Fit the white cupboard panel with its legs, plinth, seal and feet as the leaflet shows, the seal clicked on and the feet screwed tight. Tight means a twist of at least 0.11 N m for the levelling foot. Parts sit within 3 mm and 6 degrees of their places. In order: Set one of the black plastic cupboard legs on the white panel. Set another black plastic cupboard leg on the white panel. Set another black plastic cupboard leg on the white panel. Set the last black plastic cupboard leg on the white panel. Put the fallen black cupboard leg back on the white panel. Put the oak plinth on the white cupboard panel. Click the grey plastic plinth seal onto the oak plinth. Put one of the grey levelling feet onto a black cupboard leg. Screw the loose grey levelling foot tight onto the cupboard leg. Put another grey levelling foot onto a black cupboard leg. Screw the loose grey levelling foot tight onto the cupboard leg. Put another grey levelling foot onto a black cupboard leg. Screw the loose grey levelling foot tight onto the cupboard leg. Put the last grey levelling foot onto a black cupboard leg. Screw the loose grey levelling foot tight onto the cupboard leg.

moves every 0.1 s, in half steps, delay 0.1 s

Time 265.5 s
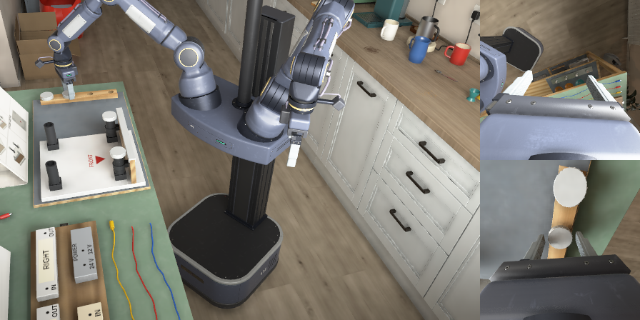C539 R347752647500600500444500583059e402638641 L548675479500600500487500401110e573608553

hold
hold
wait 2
R500460500
R502420499498498501500
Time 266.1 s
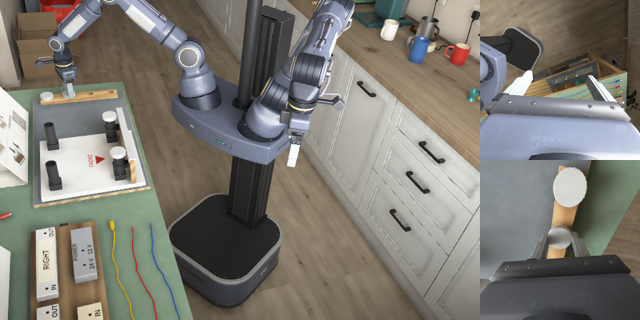C539 R347752647500600500444500583045e402638641 L548675479500600500487500401110e573608553

R504394492498490501500
R506390479500478500500
R508400455502454499500
R511420433500432500500
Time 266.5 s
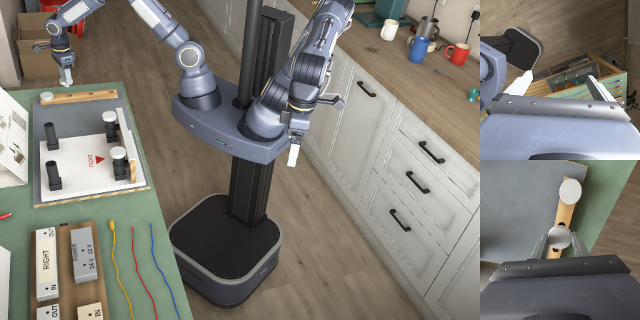C539 R347733645500600500437500578045e411628641 L548675479500600500487500401110e573608553

R513446413500414500500
R513466401500398500500
R514484396500394500500
R515494394500392500500
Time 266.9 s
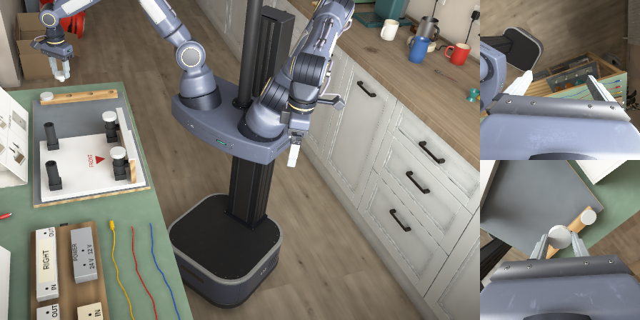C539 R349720628500600500405500530045e416622640 L548675479500600500487500401110e573608553

R515498394500392500500
R515498394500390500500
R514498398500394500500
R514500398500394500500
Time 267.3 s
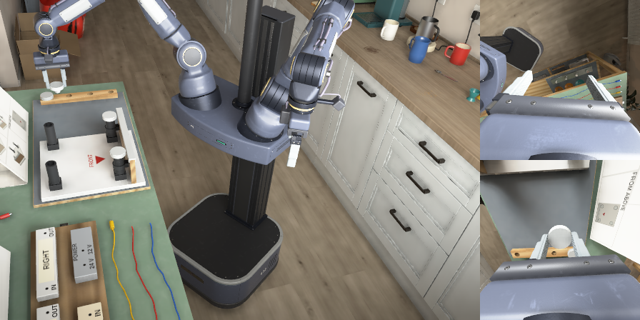C539 R352720609500600500407500463045e414623636 L548675479500600500487500401110e573608553

R516500396498392501500
R514500396498394501500
R514504396498394501500
R514506396500394500500
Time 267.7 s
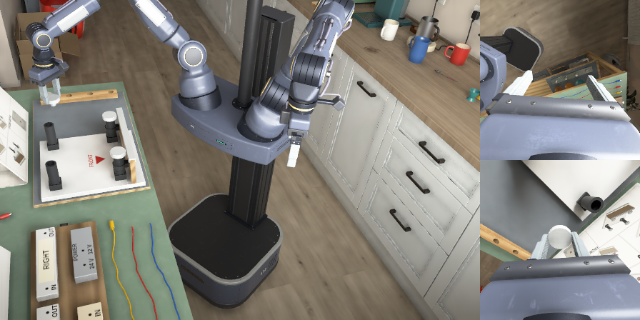C539 R355720584500600500468500405045e410628630 L548675479500600500487500401110e573608553

R514510409501406502500
R512512429499424503500
R506506462498458501500
hold
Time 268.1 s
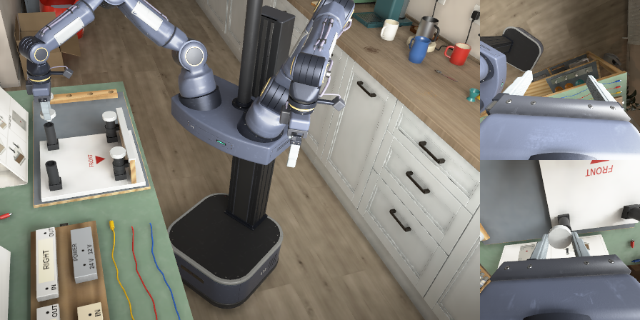C539 R357722565499600500534500406045e405634621 L548675479500600500487500401110e573608553

hold
R503500501500500500500
hold
R501504502
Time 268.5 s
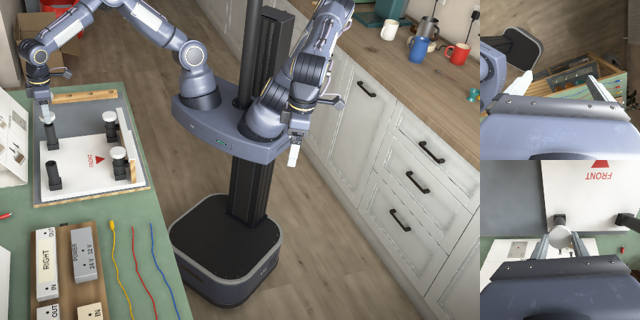C539 R358722564500600500540500409045e404635621 L548675479500600500487500401110e573608553

R501510502
R501512502
R501510502
R501506502
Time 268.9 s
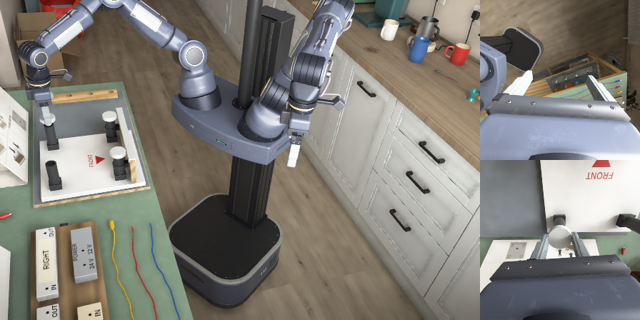C539 R357724563500600500541500409045e404636620 L548675479500600500487500401110e573608553

R501504502500508500500
R503502501500546500500
R503502501500588500500
R503502501500612500500
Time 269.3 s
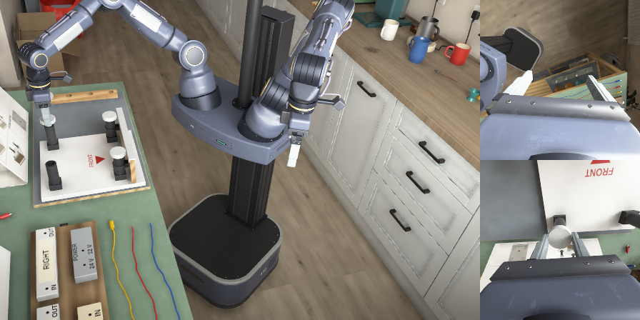C539 R357725564500600500529500404045e404636619 L548675479500600500487500401110e573608553

R501502502498616501500
R501502502498618501500
R503502501500616500500
R503502501500616500500
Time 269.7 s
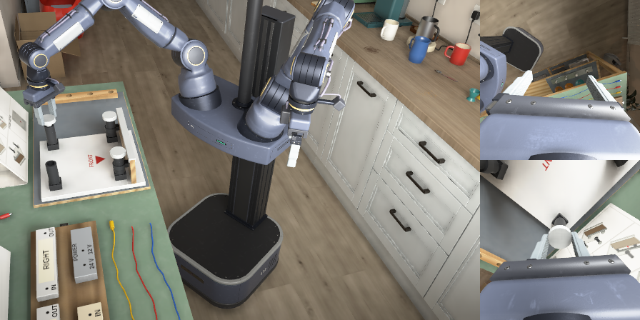C539 R357725564500600500459500409045e406634616 L548675479500600500487500401110e573608553

R503502501500620500500
R503502501498620501500
R503502501500618500500
R503502501500616500500
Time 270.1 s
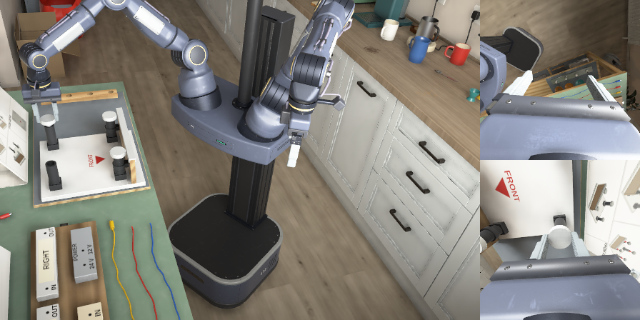C539 R358726564500600500402500479045e409632612 L548675479500600500487500401110e573608553

R503500501500616500500
R503502501500618500500
R503502501500618500500
R503500501500616500500
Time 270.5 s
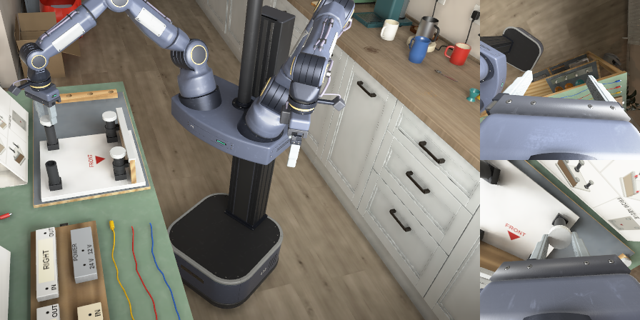C539 R358726564500600500419500559045e412631607 L548675479500600500487500401110e573608553

R503500501500618500500
R502500499500616500500
R500500500500614500500
R501500502500616500500
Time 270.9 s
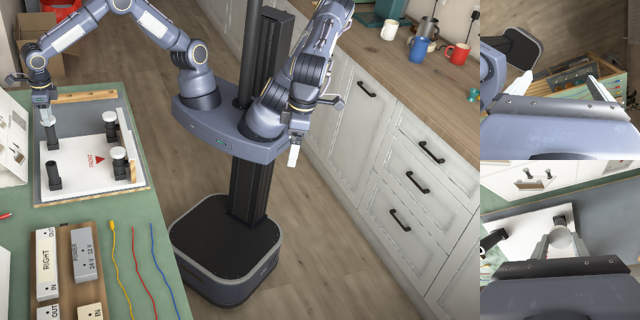C539 R358726564500600500489500599045e415630602 L548675479500600500487500401110e573608553

R501500502500618500500
R503500501500616500500
R503500501500616500500
R501500502500616500500
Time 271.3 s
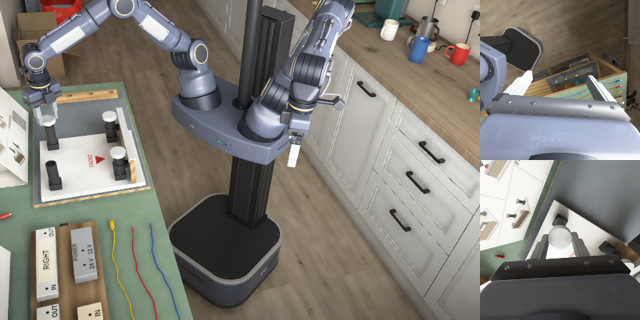C539 R358726563500600500567500575045e418630596 L548675479500600500487500401110e573608553

R501500502500616500500
R501500502500618500500
R501500502500616500500
R501500502500616500500
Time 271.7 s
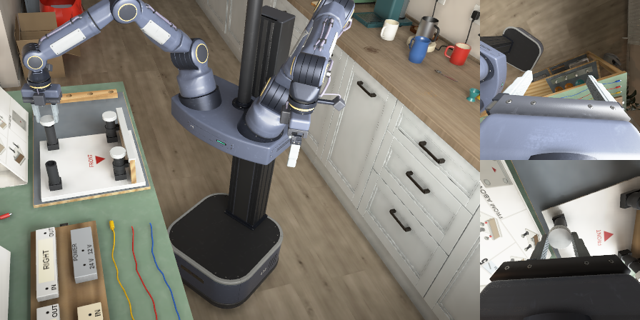C539 R358726563500600500600500500045e422631591 L548675479500600500487500401110e573608553

R503500501500608500500
R503500501500570500500
R503500501499528498500
hold
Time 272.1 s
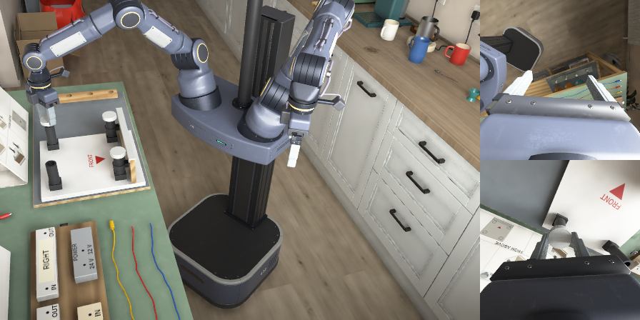C539 R357726564499600500576500436045e425633585 L548675479500600500487500401110e573608553

hold
R503500501500498500510
hold
hold
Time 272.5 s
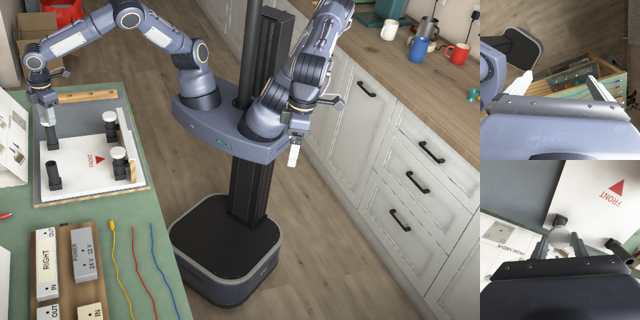C539 R358726564499600500575501434045e425633585 L548675479500600500487500401110e573608553

R501500502499500498500
R499498503499492498500
R501498502500454500500
R501498502500412500500
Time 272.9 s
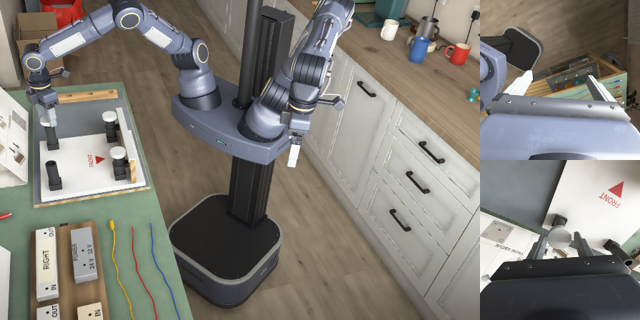C539 R358726563500600500578500438055e424633585 L548675479500600500487500401110e573608553

R501498502500388500500
R501498502500384500500
R501498502500384500500
R501498502500386500500
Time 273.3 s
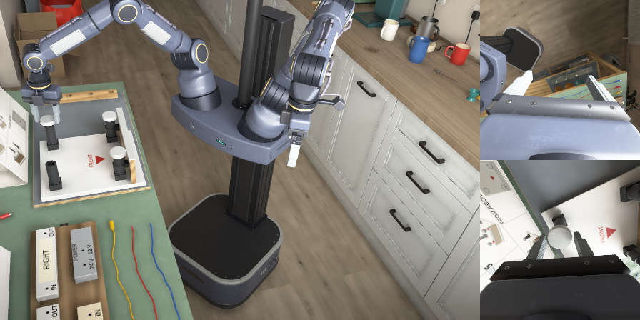C539 R358726563500600500599500512055e422631591 L548675479500600500487500401110e573608553

R501498502500384500500
R501498504500382500500
R501498502499384498500
R501498502499384498500
